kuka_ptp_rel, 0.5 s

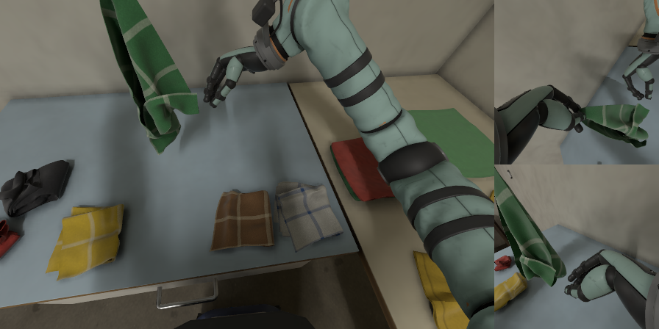R joints 79 33 -25 91 115 -99 82, 546 24 328, -50 56 -66, 84 51 -21, 6, tips 12 30 105, 17 49 106, 3 49 106. L joints 136 61 -70 98 135 -129 106, 522 121 503, 0 17 -99, -100 3 0, 0, tips 17 -43 102, 17 -49 106, 4 -29 100. Torso joints 127. Base. Head -5 38. Camera 228 -8 566, 57 -7 -82, -8 -100 3

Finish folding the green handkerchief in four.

R: PTP_REL {A1 0.82, A2 0.76, A3 1.31, A4 -0.68, A5 4.97, A6 0.76, A7 5.08}
R: GRIP(15.1)
R: SET_thumb({thumb_x -0.1, thumb_y -3.3, thumb_z 0.0})
R: SET_index({index_x 0.0, index_y 3.2, index_z -1.0})
R: SET_middle({middle_x 0.0, middle_y 3.3, middle_z 0.0})
L: PTP_REL {A1 -0.07, A2 -0.01, A3 0.00, A4 0.04, A5 -0.05, A6 0.04, A7 0.01}
L: GRIP(0.5)
